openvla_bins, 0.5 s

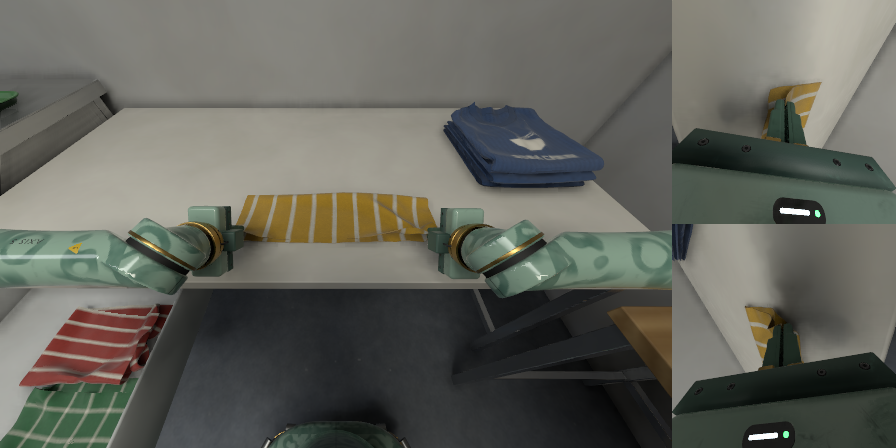R 203 21 463, 0 -9 100, 0 100 9, 2. L -205 16 466, -1 -10 99, 1 -99 -10, 2. Base. Head 0 50. Camera 1194, 0 -64 -77

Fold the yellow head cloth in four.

128 127 127 129 128 128 56 128 127 127 128 128 128 56 128 128 128 128 128
